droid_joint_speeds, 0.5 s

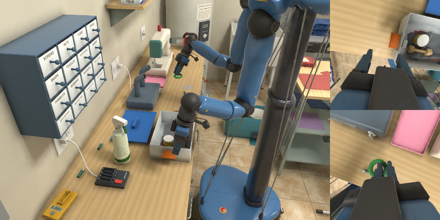R joints 28 0 110 21 -96 -53, 468 -334 121, 36 21 -91, 49 -87 0, 15. L joints 41 -2 121 9 -110 -38, 366 423 151, 21 -1 -98, -1 -100 1, 70. Torso joints 829. Base. Camera 273 1251 884, 14 -82 -55, -99 -17 0

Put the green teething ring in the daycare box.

[-0.03, -0.01, 0.02, -0.02, 0.00, 0.03, 1.00, 0.02, 0.01, -0.03, 0.01, 0.01, -0.02, 0.26, 0.000, 0.000, 0.060, -0.004]
